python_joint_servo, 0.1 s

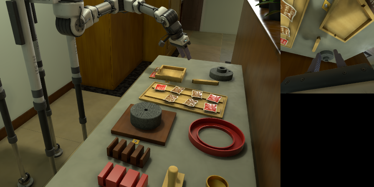R joints -80 101 93 114 -70 -75 94, 741 248 137, 39 31 -87, -72 69 -8, 42. Torso joints 562. Base. Camera 908 -909 522, -30 83 -47, 94 34 2
arm.servo_j([-1.404, 1.760, 1.617, 1.988, -1.218, -1.303, 1.647])
arm.gripper.move(0.042)
torso.move(0.562)
base.move(0.000, 0.000, 0.000)

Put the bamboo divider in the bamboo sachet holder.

arm.servo_j([-1.365, 1.733, 1.645, 1.906, -1.213, -1.212, 1.839])
